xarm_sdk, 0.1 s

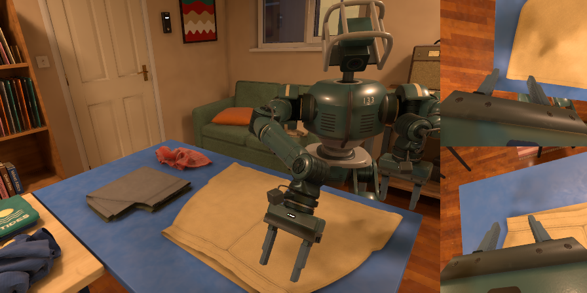R 735 -183 863, 53 -24 -81, -42 -91 0, 60. L 423 107 860, 2 0 -100, -50 -87 -1, 60. Base. Camera 1179 -152 1311, -88 -28 -37, -28 96 -6
right.set_servo_cartesian([734.8, -182.9, 863.2, 179.9, -35.6, -24.6])
right.set_gripper_position(463)
left.set_servo_cartesian([423.2, 107.4, 860.2, -179.5, -1.3, -29.8])
left.set_gripper_position(464)
base.move(0.0, 0.0, 0.0)

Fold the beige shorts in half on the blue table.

right.set_servo_cartesian([743.4, -173.4, 849.5, 179.9, -36.6, -25.0])
left.set_servo_cartesian([416.0, 106.6, 846.8, -179.5, -0.6, -31.4])
base.move(-0.2, 0.0, 0.0)
